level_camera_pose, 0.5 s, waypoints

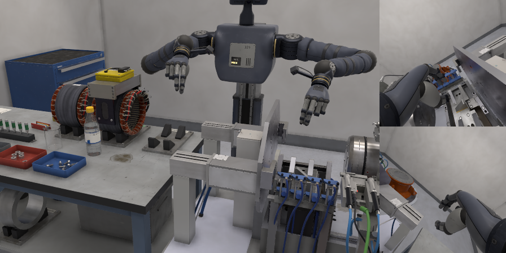R -32 315 1206, -6 89 -45, -12 -45 -88, 33, tips 15 23 124, 24 70 126, 6 71 126, -10 41 66, -21 39 59. L 394 412 1138, -25 94 -24, 32 31 89, 31, tips 15 -24 124, 24 -69 125, 6 -70 125, -10 -40 66, -21 -40 60. Camera 668, 0 36 93, 100 0 0
R492579552494589455488455412033t500500500i500500500m500500500r500500500l500500500 L598603534475594476532531589031t500500500i500500500m500500500r500500500l500500500

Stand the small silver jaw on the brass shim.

Rr500500499l500500499 L599601535477594474532532589031m500501500r500500499
